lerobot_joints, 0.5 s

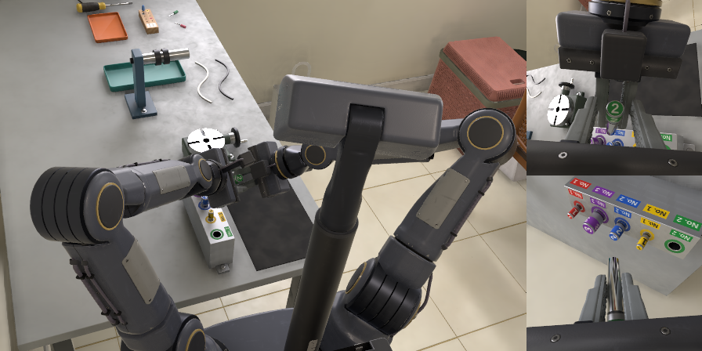R joints 41 29 67 124 -26 16 -74, 423 -16 206, 35 69 -63, -83 -9 -56, 16. L joints -34 8 -3 128 21 8 89, 399 -18 243, 50 -59 -63, -83 -10 -56, 37. Torso joints 483. Camera -427 268 1120, 66 -27 -70, -30 -95 9
{"right_j1.pos": 41.2, "right_j2.pos": 28.5, "right_j3.pos": 66.8, "right_j4.pos": 123.9, "right_j5.pos": -26.3, "right_j6.pos": 16.1, "right_j7.pos": -73.8, "right_grip.pos": 15, "left_j1.pos": -33.6, "left_j2.pos": 7.6, "left_j3.pos": -3.3, "left_j4.pos": 128.2, "left_j5.pos": 20.7, "left_j6.pos": 7.7, "left_j7.pos": 89.1, "left_grip.pos": 34, "t1.pos": 483.3}

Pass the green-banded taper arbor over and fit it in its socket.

{"right_j1.pos": 41.4, "right_j2.pos": 28.5, "right_j3.pos": 66.9, "right_j4.pos": 123.9, "right_j5.pos": -26.3, "right_j6.pos": 16.1, "right_j7.pos": -73.8, "right_grip.pos": 0, "left_j1.pos": -33.8, "left_j2.pos": 7.5, "left_j3.pos": -3.4, "left_j4.pos": 128.2, "left_j5.pos": 20.7, "left_j6.pos": 7.7, "left_j7.pos": 89.1, "left_grip.pos": 0, "t1.pos": 483.3}
